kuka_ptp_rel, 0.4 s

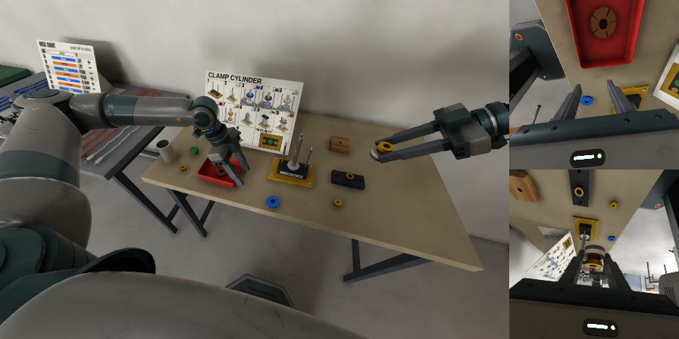R joints 81 65 -71 108 -55 68 -51, 549 -228 241, 1 74 -67, -100 1 0, 47. L joints 83 54 -92 125 -91 66 -21, 486 165 73, 0 -37 -93, 100 -1 0, 60. Torso joints 722. Base. Head 16 51. Camera 128 20 582, 60 17 -78, 27 -96 0

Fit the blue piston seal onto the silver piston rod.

R: PTP_REL {A1 -0.14, A2 0.03, A3 -0.05, A4 0.06, A5 -0.08, A6 -0.14, A7 -0.09}
R: GRIP(36.8)
L: PTP_REL {A1 -0.57, A2 -11.13, A3 -1.35, A4 3.57, A5 -7.86, A6 0.05, A7 16.28}
SET_torso({t1 1.6})
